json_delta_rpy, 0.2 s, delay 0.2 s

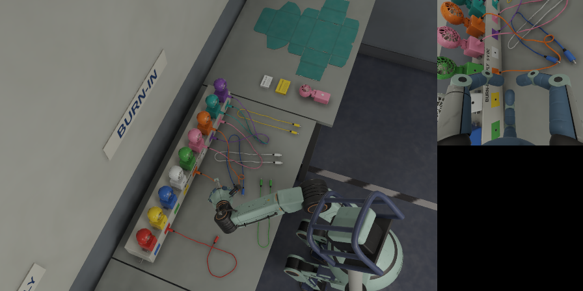R 573 58 123, 45 -69 -57, -41 40 -82, 24, tips 0 -20 132, 17 10 132, -17 9 133. Base. Camera 211 709 1868, 22 -42 -88, -92 -40 -4

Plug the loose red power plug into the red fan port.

{"arm": {"position": {"x": -10.3, "y": 36.2, "z": -9.3}, "rotation": {"roll": 3.8, "pitch": -0.6, "yaw": -7.3}}}
